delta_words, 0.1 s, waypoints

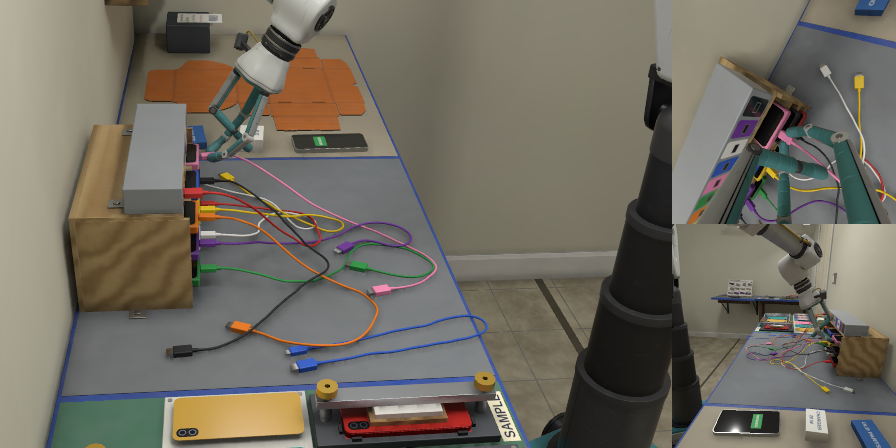R -179 616 1279, -53 84 -9, 84 54 11, 38, tips 0 53 154, 10 4 198, -11 6 198. Base. Camera 1596, 3 50 86, 100 -5 0

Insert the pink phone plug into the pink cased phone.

R left 9 near 2 tipaway 0 close 15t500500500i484495494m515493495 B501500500
